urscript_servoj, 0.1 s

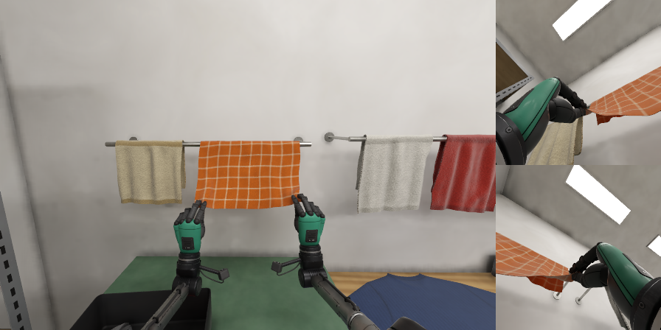R joints 66 0 -37 11 34 86 -2, 701 -157 1255, 84 8 54, -53 -4 84, 0, tips 14 40 125, 25 48 125, 7 52 125, -11 43 56, -22 42 51. L joints 57 0 -22 26 20 80 -5, 689 145 1240, 84 -6 54, 54 -4 -84, 0, tips 15 -38 126, 24 -46 124, 8 -49 127, -10 -43 56, -22 -42 51. Torso joints 356. Base. Head 0 9. Camera 99 -1 1472, 98 0 -17, 0 -100 0
servoj([1.1559, -0.0009, -0.6371, 0.1928, 0.5973, 1.4938, -0.0316]) # right
rq_move(255) # right
set_thumb([0.014, 0.040, 0.125]) # right
set_index([0.025, 0.048, 0.125]) # right
set_middle([0.007, 0.052, 0.125]) # right
set_ring([-0.011, 0.043, 0.056]) # right
set_little([-0.022, 0.042, 0.051]) # right
servoj([0.9881, -0.0006, -0.3760, 0.4451, 0.3455, 1.4012, -0.0856]) # left
rq_move(255) # left
set_thumb([0.015, -0.038, 0.126]) # left
set_index([0.024, -0.046, 0.124]) # left
set_middle([0.008, -0.049, 0.127]) # left
set_ring([-0.010, -0.043, 0.056]) # left
set_little([-0.022, -0.042, 0.051]) # left
set_torso([0.356])
set_base([0.000, 0.000, 0.0000])
set_head([-0.0002, 0.1510])

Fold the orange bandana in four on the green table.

servoj([1.0635, 0.0681, -0.6322, 0.4135, 0.6022, 1.4121, -0.0898]) # right
set_thumb([0.016, 0.053, 0.121]) # right
set_index([0.022, 0.042, 0.123]) # right
set_middle([0.006, 0.046, 0.123]) # right
servoj([0.9477, 0.0147, -0.3751, 0.5305, 0.3462, 1.3661, -0.1002]) # left
set_thumb([0.016, -0.054, 0.120]) # left
set_index([0.022, -0.041, 0.122]) # left
set_middle([0.006, -0.041, 0.122]) # left
set_little([-0.021, -0.042, 0.051]) # left
set_base([0.000, 0.000, 0.0001])
